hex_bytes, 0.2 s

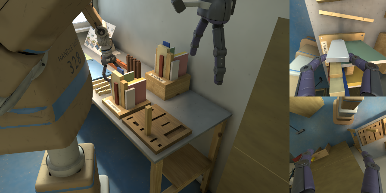R 137 203 455, 0 100 0, -15 0 99, 126, tips 0 -74 146, 0 74 147. L -184 635 1175, 17 98 -9, 79 -8 60, 51, tips 0 34 145, 0 -33 146. Base. Camera 779, 1 55 84, 100 -1 0

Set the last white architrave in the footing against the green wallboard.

7F08048048008008000008008008008008008007FD83A81384280F7F7B6D800800800800800800800800800
